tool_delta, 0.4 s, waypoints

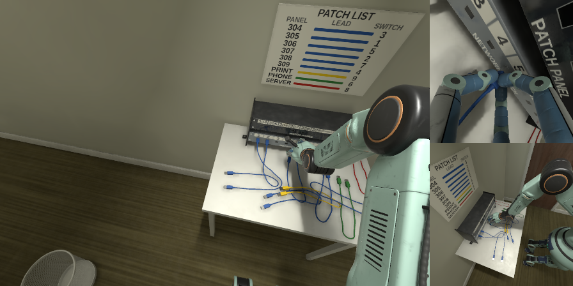R 371 674 502, 16 67 73, 93 -36 13, 5, tips 0 -14 145, 3 1 141, -13 7 145. Base. Camera 758, 0 78 62, 100 0 0

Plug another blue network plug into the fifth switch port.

R502500501500500500495t499515491i495497496m515484488 B500500500
